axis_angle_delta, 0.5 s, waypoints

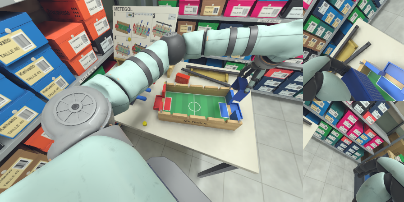R 502 -215 327, 0 0 -100, 100 0 0, 81, tips 13 -10 103, 18 89 104, 3 90 105. L 567 72 200, -28 -3 -96, -85 -45 26, 81, tips 12 10 103, 17 -84 106, 3 -83 105. Base. Head 48 49. Camera 105 57 552, 35 49 -80, 74 -67 -9

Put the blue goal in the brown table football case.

right position: 0.0 -0.1 0.0; rotation: 0.98 0.12 0.18 0.1
left position: 4.8 -5.5 -7.5; rotation: -0.02 0.03 1.00 9.3; gripper: 6.6; thumb: 0.0 -1.1 0.3; index: 0.0 0.5 0.1; middle: 0.0 0.4 0.0
base: 0.0 0.0 0.0
